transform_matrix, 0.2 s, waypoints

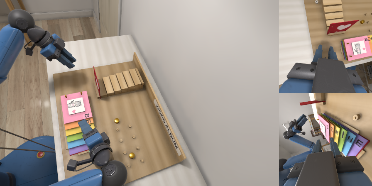R 415 -18 88, -25 90 -37, 9 -35 -93, 32. L 415 282 124, 54 -20 -82, -34 -94 0, 24. Base. Camera 444 -284 692, 30 49 -82, 93 -34 14
right matrix: 0.964 0.092 -0.250 0.415 0.266 -0.354 0.897 -0.018 -0.006 -0.931 -0.366 0.088; gripper: 0.032
left matrix: 0.768 -0.342 0.541 0.415 -0.279 -0.940 -0.199 0.282 0.576 0.002 -0.817 0.124; gripper: 0.024
base: 0.000 0.000 0.000

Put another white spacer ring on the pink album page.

right matrix: 0.959 0.216 -0.184 0.401 0.273 -0.528 0.804 -0.049 0.076 -0.821 -0.565 0.080; gripper: 0.025
left matrix: 0.768 -0.342 0.541 0.415 -0.278 -0.940 -0.198 0.282 0.576 0.002 -0.817 0.124
